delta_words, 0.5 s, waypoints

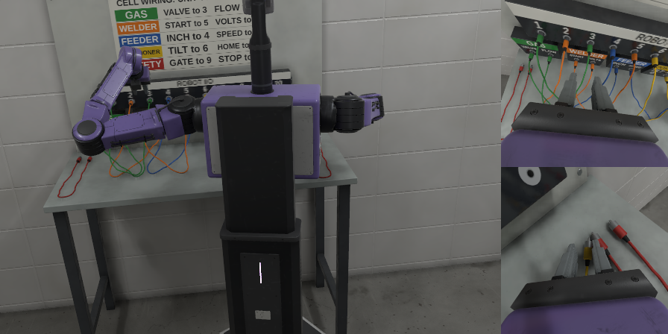R 162 806 2049, 32 71 63, 89 0 -45, 30. L -437 521 1919, -6 71 70, 100 0 9, 30. Base. Camera 1628, -2 41 91, 100 6 0

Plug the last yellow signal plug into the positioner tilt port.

R right 1 down 3 away 2 tipaway 0 close 25 L right 0 B500500500
